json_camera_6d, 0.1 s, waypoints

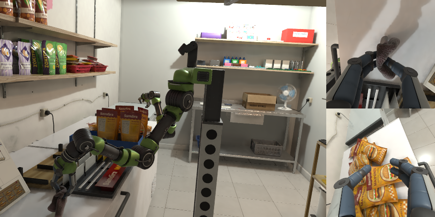R -177 -39 2367, -20 48 85, 86 50 -8, 42, tips 0 -30 146, 12 29 147, -12 29 147. L -400 344 1037, -7 99 8, -100 -7 2, 0, tips 0 12 145, 12 -6 147, -12 -5 147. Base. Camera 1477, 6 -98 -17
{"right": {"position": [-0.177, -0.039, 2.367], "rotation": [0.465, -0.722, 0.513, 0.863, 0.498, -0.082], "gripper": 0.042, "thumb": [0.000, -0.030, 0.146], "index": [0.012, 0.029, 0.147], "middle": [-0.012, 0.029, 0.147]}, "left": {"position": [-0.400, 0.344, 1.037], "rotation": [-0.024, 0.083, -0.996, -0.998, -0.068, 0.018], "gripper": 0.000, "thumb": [0.000, 0.012, 0.145], "index": [0.012, -0.006, 0.147], "middle": [-0.012, -0.005, 0.147]}, "base": [0.000, 0.000, 0.000]}

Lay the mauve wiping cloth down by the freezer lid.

{"right": {"position": [-0.177, -0.039, 2.366], "rotation": [0.465, -0.721, 0.513, 0.863, 0.498, -0.083], "gripper": 0.043, "thumb": [0.000, -0.031, 0.146], "index": [0.012, 0.030, 0.147], "middle": [-0.012, 0.029, 0.146]}, "left": {"position": [-0.404, 0.402, 1.049], "rotation": [-0.029, 0.074, -0.997, -0.998, -0.065, 0.024], "gripper": 0.000, "thumb": [0.000, -0.011, 0.133], "index": [0.012, 0.013, 0.137], "middle": [-0.012, 0.013, 0.138]}, "base": [0.000, 0.000, 0.001]}
